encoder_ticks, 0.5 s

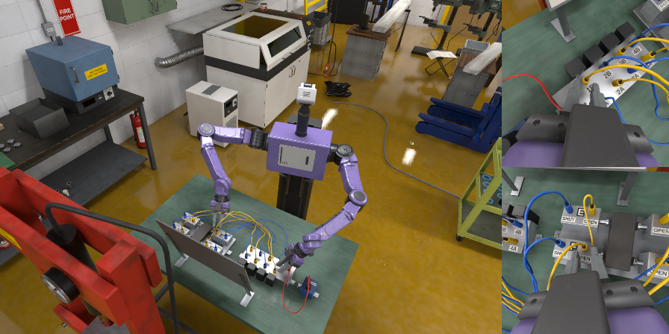R joints 130 71 33 120 -111 -48 71, 551 -314 947, 63 6 -77, 9 -100 -1, 23. L joints 76 24 99 61 -66 -61 -17, 689 48 929, 29 -56 -78, -89 -46 0, 23. Torso joints 764. Base. Camera 1549 126 2244, -74 -20 -64, -28 96 2
3530,2861,2428,3417,781,1504,2861,23,2915,2322,3176,2740,1299,1350,1851,23,764,0,0,2048

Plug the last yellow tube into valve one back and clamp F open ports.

3745,3078,2464,3509,1031,1219,2713,31,3000,2436,3217,2857,1375,1214,1933,31,765,0,0,2048
